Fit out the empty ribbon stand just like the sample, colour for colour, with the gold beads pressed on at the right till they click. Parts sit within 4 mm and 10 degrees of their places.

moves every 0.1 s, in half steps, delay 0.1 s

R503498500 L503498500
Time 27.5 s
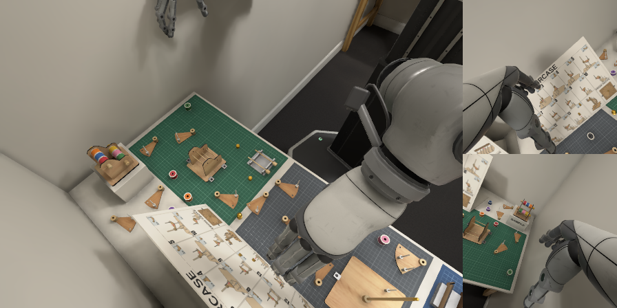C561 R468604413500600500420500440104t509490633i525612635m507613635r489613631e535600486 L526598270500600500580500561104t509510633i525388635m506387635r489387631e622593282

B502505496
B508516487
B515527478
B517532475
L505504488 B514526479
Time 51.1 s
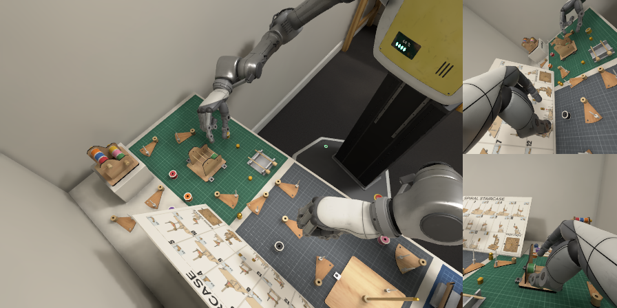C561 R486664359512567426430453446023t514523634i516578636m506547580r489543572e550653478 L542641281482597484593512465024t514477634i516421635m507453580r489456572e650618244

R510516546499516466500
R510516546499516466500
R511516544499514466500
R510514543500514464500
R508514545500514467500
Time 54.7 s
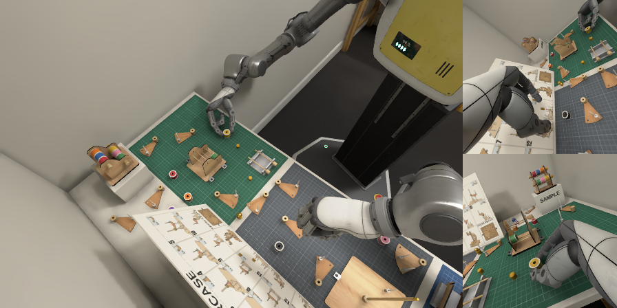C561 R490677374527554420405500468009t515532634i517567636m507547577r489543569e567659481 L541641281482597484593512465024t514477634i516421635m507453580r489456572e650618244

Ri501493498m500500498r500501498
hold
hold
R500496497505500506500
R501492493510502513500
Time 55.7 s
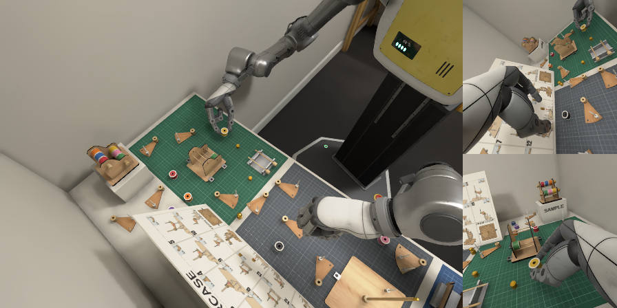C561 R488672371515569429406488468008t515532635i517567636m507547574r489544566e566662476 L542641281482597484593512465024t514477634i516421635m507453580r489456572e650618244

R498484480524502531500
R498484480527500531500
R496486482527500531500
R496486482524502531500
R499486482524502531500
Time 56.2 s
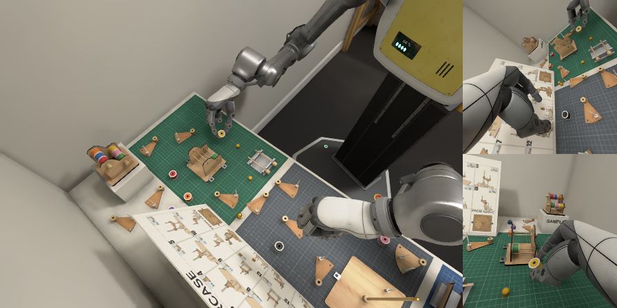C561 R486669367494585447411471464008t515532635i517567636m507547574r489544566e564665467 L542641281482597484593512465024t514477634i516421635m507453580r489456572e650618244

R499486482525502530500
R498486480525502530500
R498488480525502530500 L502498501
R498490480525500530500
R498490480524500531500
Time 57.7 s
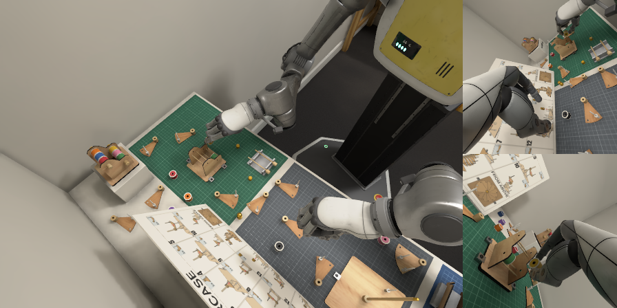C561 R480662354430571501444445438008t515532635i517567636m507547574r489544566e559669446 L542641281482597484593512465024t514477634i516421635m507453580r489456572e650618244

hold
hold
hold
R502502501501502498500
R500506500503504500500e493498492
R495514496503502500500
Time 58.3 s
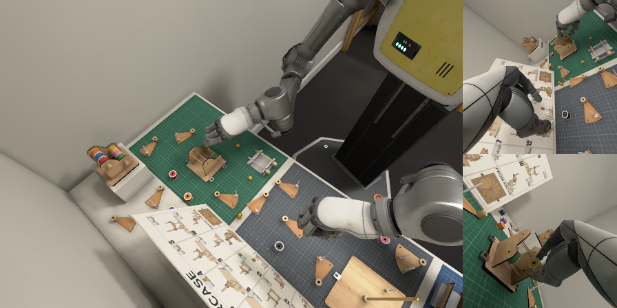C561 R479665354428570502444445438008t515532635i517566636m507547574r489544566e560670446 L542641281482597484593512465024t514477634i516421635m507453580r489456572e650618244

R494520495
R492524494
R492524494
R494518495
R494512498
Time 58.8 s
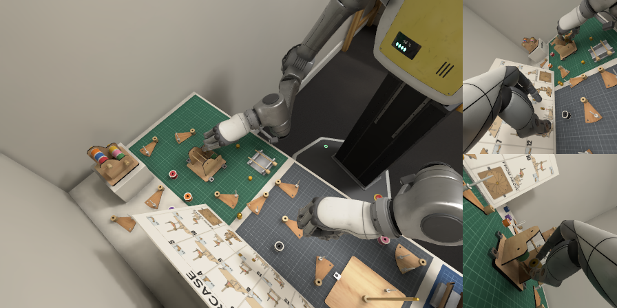C561 R477670352429570504444446438008t515532635i517566636m507547574r489544566e559670444 L542641281482597484593512465024t514477634i516421635m507453580r489456572e650618244

R496506502
R498504503t501505499i501495499
Rt500502500i500498500
Rt500499500i500501500
hold
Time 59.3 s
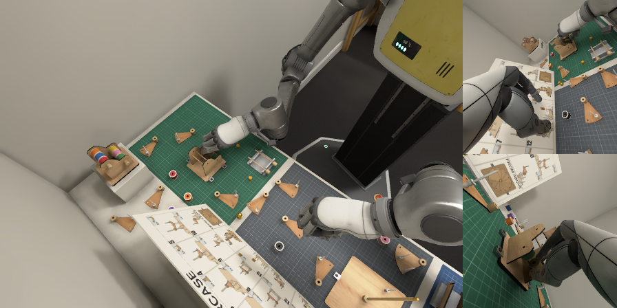C561 R476672352428570504444446438009t515532635i517567636m507547574r489544566e559670444 L542641281482597484593512465024t514477634i516421635m507453580r489456572e650618244

Rt500499500
Rt500499500i500501500
Rt499497500i499503500
R500498503t499494499i499508499m500500502r500500502
Rt499496499r500499503
Ri500504499m500499503r500499504
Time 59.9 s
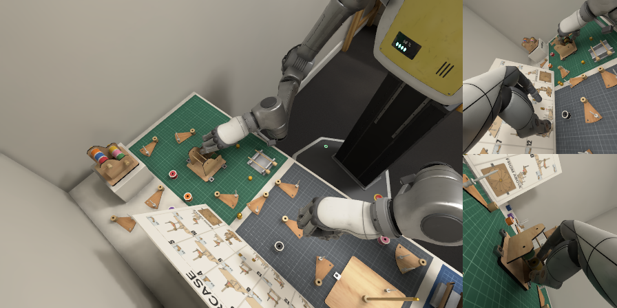C561 R476672352429570504444446438017t515527634i516573636m507547575r489544567e559670444 L542641281482597484593512465024t514477634i516421635m507453580r489456572e650618244

Rm500500502r500499503
Rt500501500i500499500m499500502r500500502
Rm499500502
Rm500500502r500500501
Rm500501502
R502496501
R505484506
R511468511
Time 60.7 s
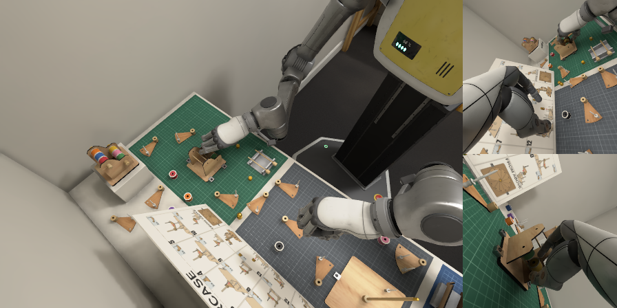C561 R476672352429570504444446438018t515527634i516575635m507547580r489543571e559670444 L542641281482597484593512465024t514477634i516421635m507453580r489456572e650618244

R522452514500500497500
R530444513499500494500e490498500
R534450506501498483500e483496489
R531462496502494471500
R530472491502492461500
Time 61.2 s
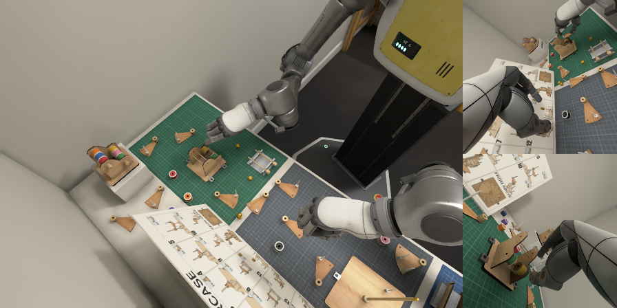C561 R483661354434575503440450437018t515527634i516575635m507547580r489543571e558669445 L542640281482597484593512465024t514477634i516421635m507453580r489456572e650618244

R529478489502490461500
R529478489502490461500
R529478489502490461500
R529478489502492458500
R529478489502492461500
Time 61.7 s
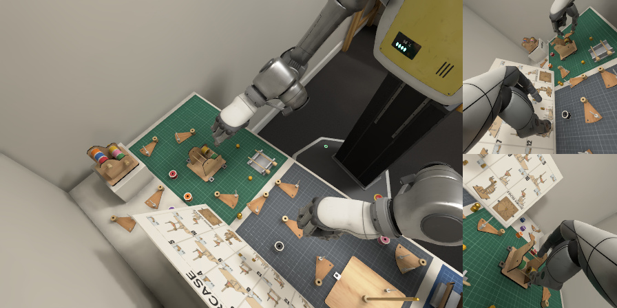C561 R491657350463593499433473431018t515527634i516575635m507547580r489543571e551667436 L542641281482597484593512465024t514477634i516421635m507453580r489456572e650618244

R531478486502490461500
R535480484501486463500t500497500i500502500
R550484475499478472500t499496500i500503500
R566486468497472485500i500503500
R575492462493468499500
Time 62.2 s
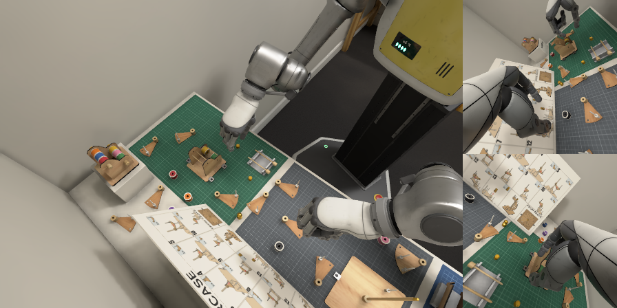C561 R502653345492600497439493421022t514524634i516577635m507547580r489543571e546664424 L542641281482597484593512465024t514477634i516421635m507453580r489456572e650618244

R575496462491466511500
R567500466491466515500
R563502468491464515500
R558506471489464517500
R554506473489466517500
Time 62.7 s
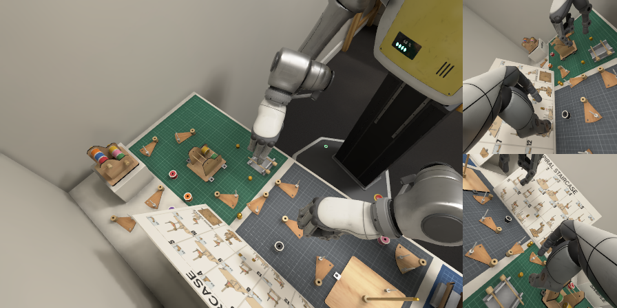C561 R520652335484598487466483407024t514523634i516579635m507547580r489543571e550667425 L542641281482597484593512465024t514477634i516421635m507453580r489456572e650618244

R550508478489466517500
R547508478488466516500
R546508480488466516500
R546508480489466517500
R547508478489464517500
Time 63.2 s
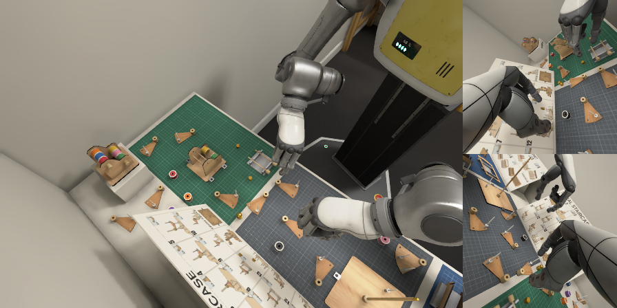C561 R530654328476594474495472404024t514523634i516579635m507547580r489543571e552668432 L542641281482597484593512465024t514477634i516421635m507453580r489456572e650618244

R546508477489464517500
R544508479489466517500
R543508480489466517500
R544510479488464516500
R544510479488464516500
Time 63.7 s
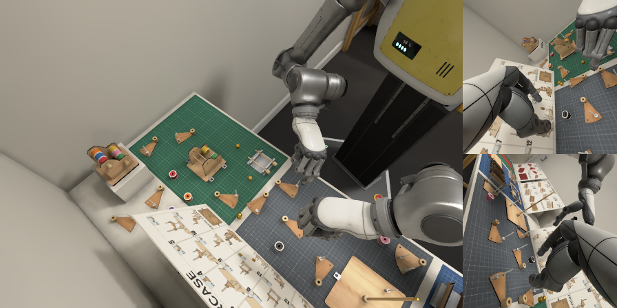C561 R543656321472586457532466411024t514523634i516579635m507547580r489543571e550667437 L542641281482597484593512465024t514477634i516421635m507453580r489456572e650618244

R544510479489466517500
R543508478489466517500
R543508478489466517500
R542508479489464517500
R542508479489464517500
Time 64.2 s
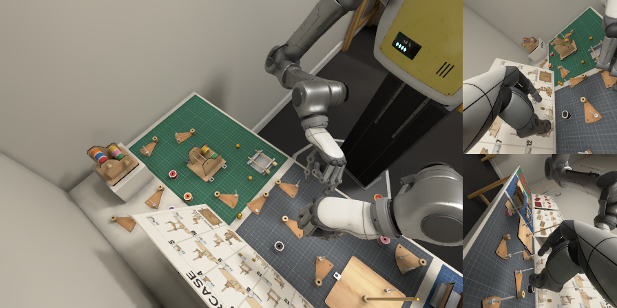C561 R554658314474577442562467429024t514523634i516579635m507547580r489543571e543663438 L542641281482597484593512465024t514477634i516421635m507453580r489456572e650618244

R542508479491464515500
R543508478491466515500
R543508478489466517500
R544508476489464517500e455468467
R545510474489464517500e454464462
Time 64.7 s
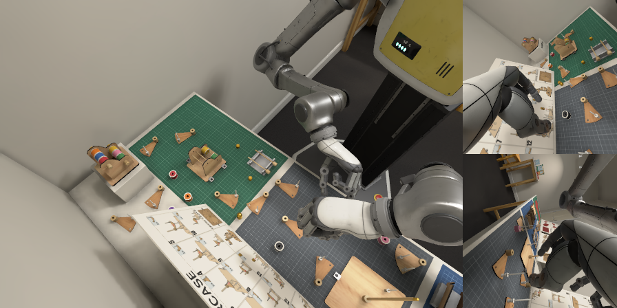C561 R565660307483568429585473454024t514523634i516579635m507547580r489543571e532656434 L542641281482597484593512465024t514477634i516421635m507453580r489456572e650618244

R548512474491464515500
R549516472489466517500
R551518471489466517500
R555520469491464518500
R556522467492464517500
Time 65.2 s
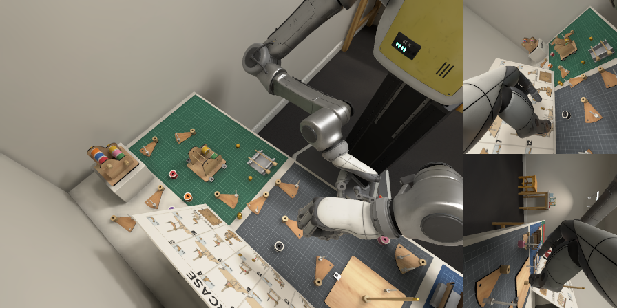C561 R579664299496560420597485484024t514523634i516579635m507547580r489543571e522648423 L542641281482597484593512465024t514477634i516421635m507453580r489456572e650618244

R556524467492466517500
R552524469492470514500
R546522473493474512500e492462433
R538516481495480509500e496470446
R527512488497486508500e496476459
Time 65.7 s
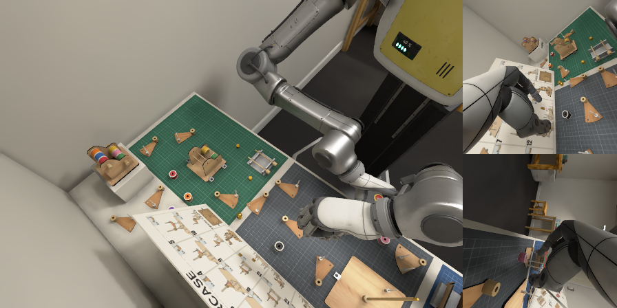C561 R592670291510555417599498511024t514523634i516579635m507547580r489543571e517637404 L542641281482597484593512465024t514477634i516421635m507453580r489456572e650618244

hold
R504500501
hold
hold
R514510495500498500500t501502500i500499500
R521522489t500501500
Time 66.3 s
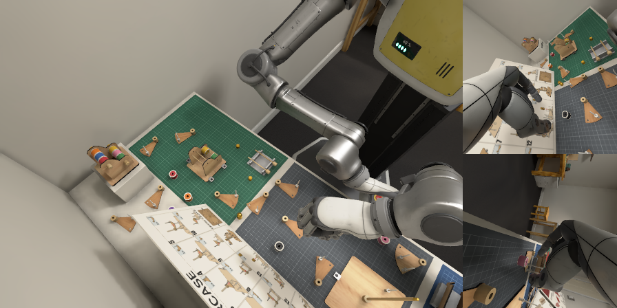C561 R595671290512554417599500515024t514523634i516579635m507547580r489543571e517635399 L542641281482597484593512465024t514477634i516421635m507453580r489456572e650618244

R521530486t500505499i500496499m500500499r500500499
R511528489t500501500i500499500m500499500r500501500
R505522491500500500500t500499500r500500501
R502516491t500502500i500498500m500500499r500500499
R502512494t500503500i500497500m500500497r500500497
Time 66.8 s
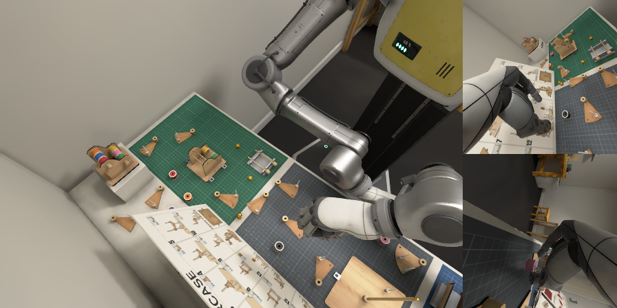C561 R598678286513554417599500516020t514525634i517577635m507547580r489544571e521636395 L542641281482597484593512465024t514477634i516421635m507453580r489456572e650618244

R501506498m500500497
R502502501t500500501m500500502r500500501
Rt500503500i500497500m500500502r500500502
Rt500500501i500499500m500501503r500500502
Rt501504500i500496500r500500501
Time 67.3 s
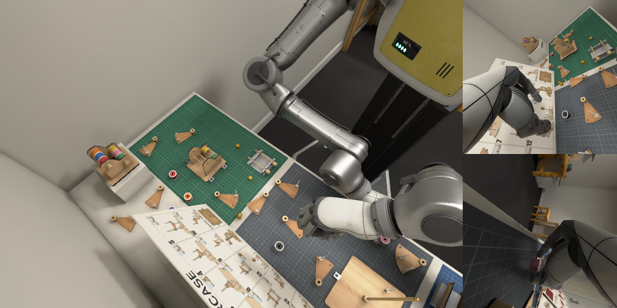C561 R598680285513555417599500516016t515528634i517574635m507546579r489544570e521636394 L542641281482597484593512465024t514477634i516421635m507453580r489456572e650618244

Rt501505500i500496500
R500498503t501506500
Rt501505500i500496500
Rt500501500i500499500
Rt500503499i500496499m500500498r500500498
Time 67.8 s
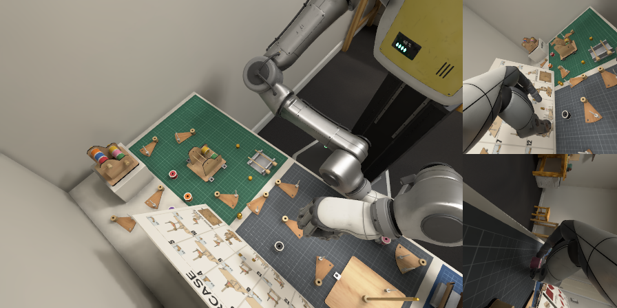C561 R598680285513555417599500516009t516533635i517570636m507547580r489544571e521636394 L542641281482597484593512465024t514477634i516421635m507453580r489456572e650618244

R500490503m500500496r500500497
R500482503t500506499i500494499r500500497
R500468503m500500497r500500497
R502462504t500506499m500500497r500501497
R503472502
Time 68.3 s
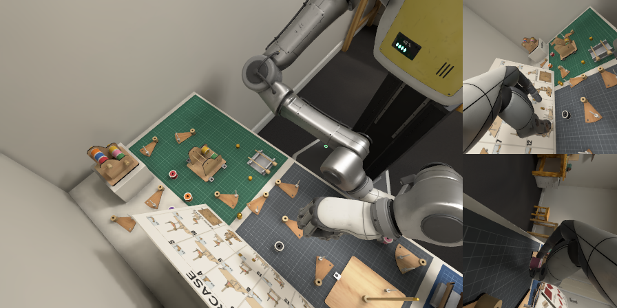C561 R598677285513555417599500516009t516533635i516569636m507548577r489544568e520636394 L542641281482597484593512465024t514477634i516421635m507453580r489456572e650618244

R502488501t500506498
hold
hold
hold
Rt500505499m500500499
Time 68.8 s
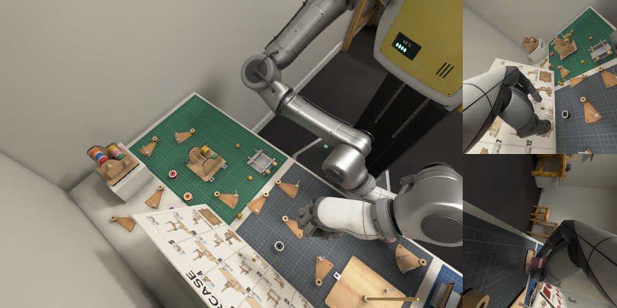C561 R598674285513555417599500516008t516534634i516569636m507548574r489545566e520635393 L542641281482597484593512465024t514477634i516421635m507453580r489456572e650618244

hold
R502498504
Rt500505499
Rt500506499
R500498503t500506499
Rt500506499
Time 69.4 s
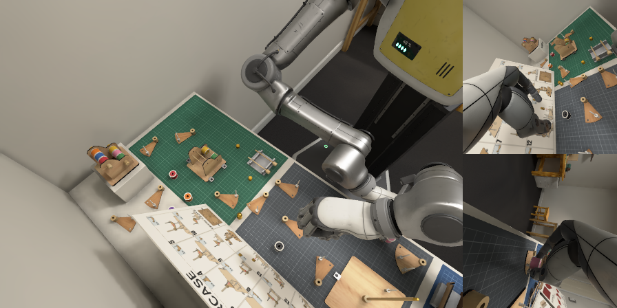C561 R598674285513555417599500516009t516533635i516569636m507548574r489545566e520635394 L542641281482597484593512465024t514477634i516421635m507453580r489456572e650618244

R500486503t499505498
R500466503501502498500t499505498
R495442506502506494500t499505498
R487420510503510487500t499505499e490498520
R474418520503516480500t499505499e486506537
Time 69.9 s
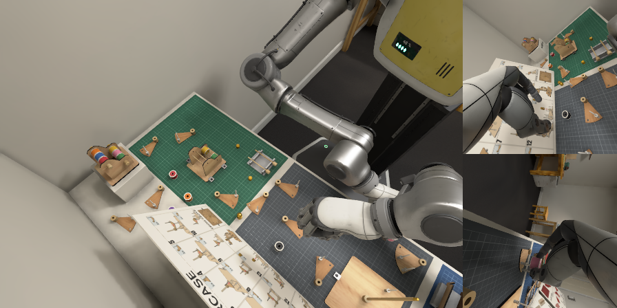C561 R598668285513555417599498514009t516533634i516569636m507548574r489545566e519634394 L542641281482597484593512465024t514477634i516421635m507453580r489456572e650618244

R457436530504520475500t499505499e486514557
R443462537506524472500t499506499
R435480541506524469500t499506499
R432494541506526469500t499506499
R432500541505526471500t499505499
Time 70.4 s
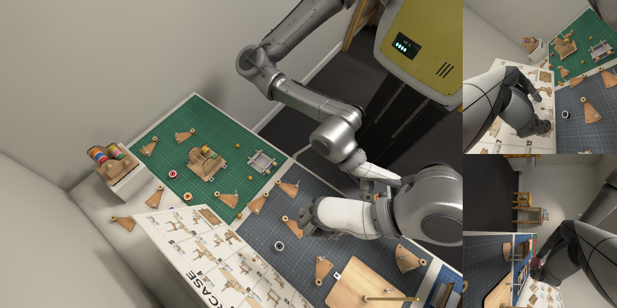C561 R586654292510557418597476496009t516533635i516569636m507548574r489545566e516638409 L542641281482597484593512465024t514477634i516421635m507453580r489456572e650618244

R434500542505524471500t499505498
R434498542505524471500t499505498
R434498542508526471500t499505498
R434500542508526471500t499505499
R435498541505524471500t499505499
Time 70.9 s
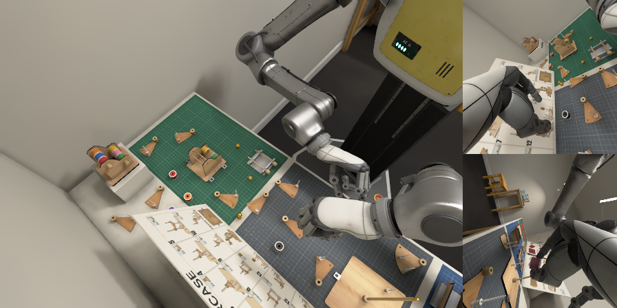C561 R569654303507559420584453473009t516533634i516569636m507548574r489545566e517643431 L542641281482597484593512465024t514477634i516421635m507453580r489456572e650618244

R434498540505524471500t499505499e517508569
R434500540506526472500t499506499e522512566
R434500542506526472500t499506499e524510564
R434498542506524472500t499505499e522506560
R434498540505524471500t499505499e525506555
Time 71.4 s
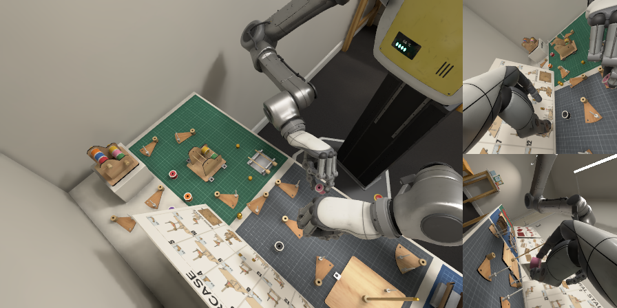C561 R552654313506562422562436454009t516533635i516569636m507548574r489545566e522645449 L542641281482597484593512465024t514477634i516421635m507453580r489456572e650618244

R434498540505526471500t499505499e526508551
R434498540506526472500t499505499e529510548
R434498542506526472500t499506499e532512543
R435498541506524472500t499506499e533512539
R435500541506524472500t499506498e535514533
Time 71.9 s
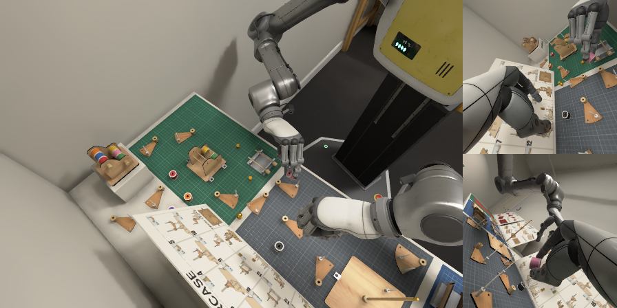C561 R534654323506565424532427440009t516533635i516569636m507548574r489545566e529647463 L542641281482597484593512465024t514477634i516421635m507453580r489456572e650618244

R434500540506526472500t498505498e536516528
R434500540508526471500t498505498e536516523
R434498540506526472500t498505499
R432500541506526472500t499505499
R430502542506526472500t499505499
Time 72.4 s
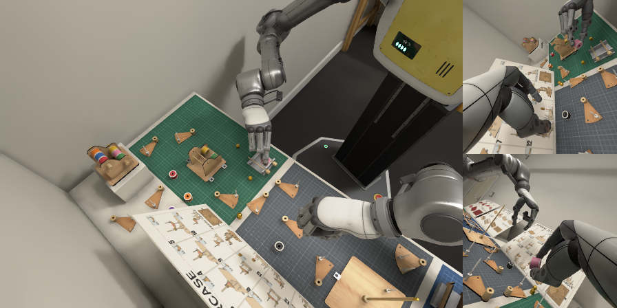C561 R517654334507568427499427432009t516533634i516569636m507548574r489545566e537650471 L542640281482597484593512465024t514477634i516421635m507453580r489456572e650618244

R426506544506526472500t499506499
R423512547506526472500t499506499
R418518550508526471500t499506499
R414522552508524471500t499505498
R418524547505522474500t498505498
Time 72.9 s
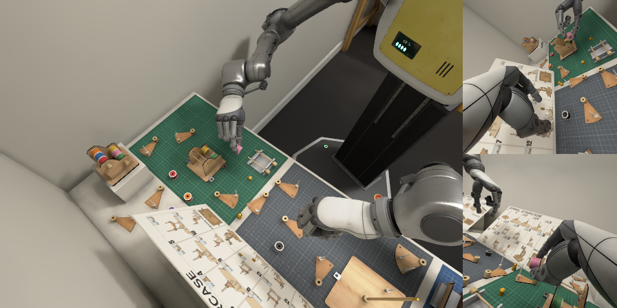C561 R498656346509570429465435432009t516533635i516569636m507548574r489545566e542651475 L542641281482597484593512465024t514477634i516421635m507453580r489456572e650618244

R425526541504520478500t498505498e498500499
R445528528504516485500t499505499e499506492
R466526511503510492500t499505499
R486520499t499505499
R497510498t499506499
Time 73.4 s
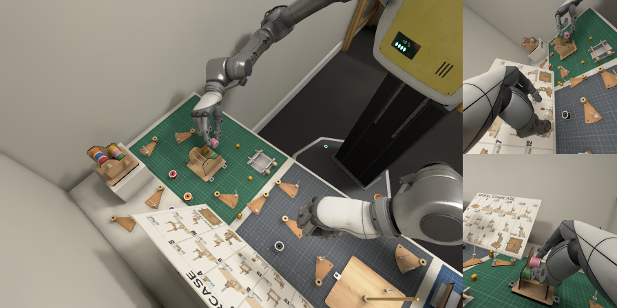C561 R481663354511570430445446437009t516533634i516569636m507548574r489545566e541649476 L541641281482597484593512465024t514477634i516421635m507453580r489456572e650618244

Rt499506499
Rt499505499
Rt499505499
Rt499505499
Rt499505499
R502498497t499506499
Rt499506498
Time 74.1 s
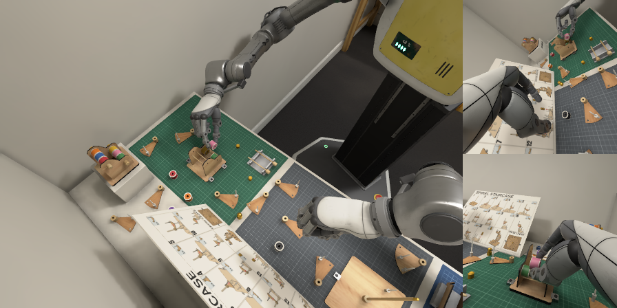C561 R480665354510571430444446437009t516533635i516569636m507548574r489545566e541650475 L541641281482597484593512465024t514477634i516421635m507453580r489456572e650618244

Rt499506498
Rt499505498
Rt499505499
Rt499505499
R498502499t499505499
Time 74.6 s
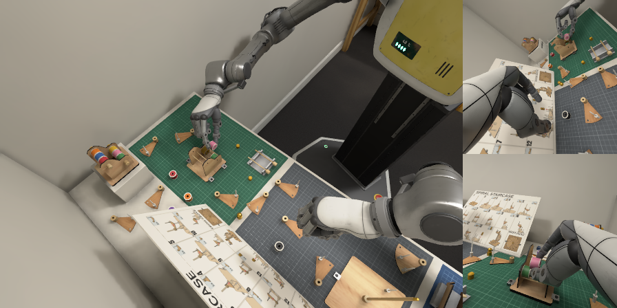C561 R480665354510571430444446437009t516533634i516569636m507548574r489545566e541650475 L541641281482597484593512465024t514477634i516421635m507453580r489456572e650618244

R496506495500502503500t499506499
R495512494t499506499
R495520494t499505499
R493524492t499505498
R493522492t499505498
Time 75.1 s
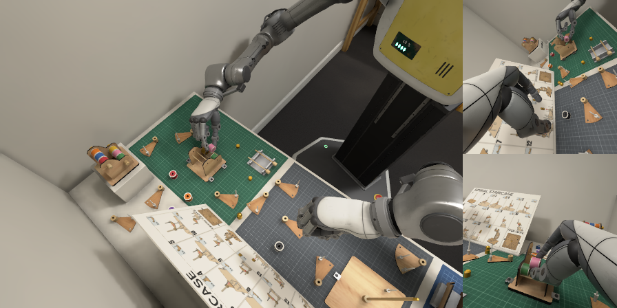C561 R479668352509571430445445437009t516533635i516569636m507548574r489545566e541651473 L542641281482597484593512465024t514477634i516421635m507453580r489456572e650618244

R495520494t499505499
R496514495t499504499i501496499
R498508499t499501500i500499500
Rt500499500i500501500
hold
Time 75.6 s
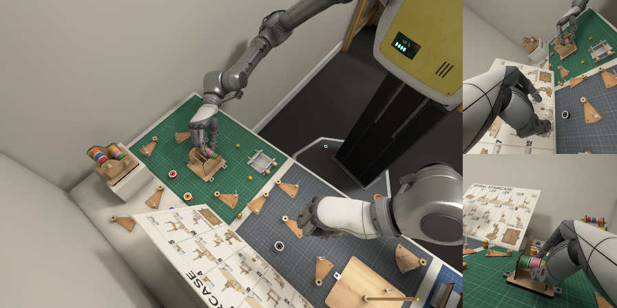C561 R477672351509571430445445437009t516533634i517569636m507548573r489545566e540651471 L542640281482597484593512465024t514477634i516421635m507453580r489456572e650618244

Rt500499500i500501500
Rt500499500i500501500
Rt500497500i500503500
Rt499494500i499505500m500500502r500500502
Rm500500503r500499504
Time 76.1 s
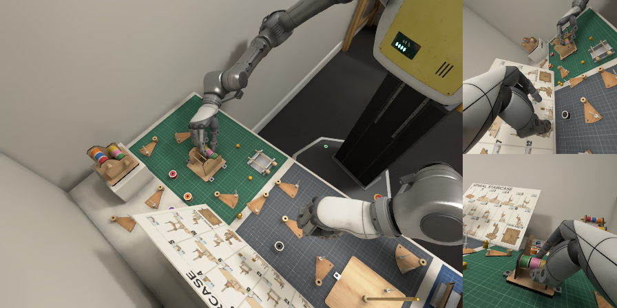C561 R477673351509571430445445437012t515530635i517571636m507548573r489545566e540651471 L542641281482597484593512465024t514477634i516421635m507453580r489456572e650618244

Rt500498500i500502500m500501505r500499504
Rm499500504r500499503
R501498498m499500505r500500502
Rm499500506
Rm500501506
